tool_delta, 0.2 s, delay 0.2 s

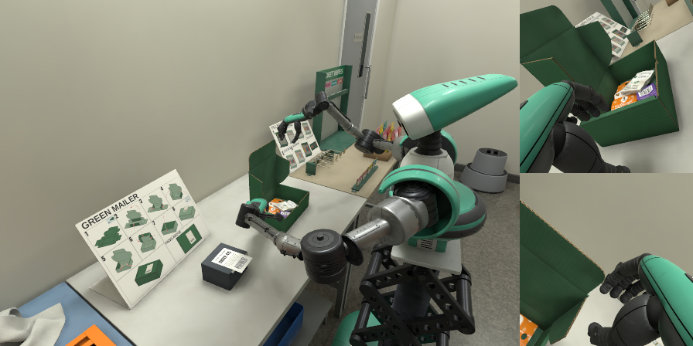R 124 437 1259, -14 99 7, -90 -16 41, 40, tips 16 21 124, 21 75 125, 4 78 125, -12 79 122, -28 81 109. L 11 655 956, 14 90 42, -17 44 -88, 74, tips 15 -3 125, 21 -91 125, 4 -92 125, -12 -93 121, -27 -91 109. Base. Camera 758, 0 43 90, 100 1 0

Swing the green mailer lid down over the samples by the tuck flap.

R576578470501498512507t499494500i500502500m500500501r500499500l500500500 L486484528521516535503t500502500i500499500m500499500r500499500l499497498 B500500500
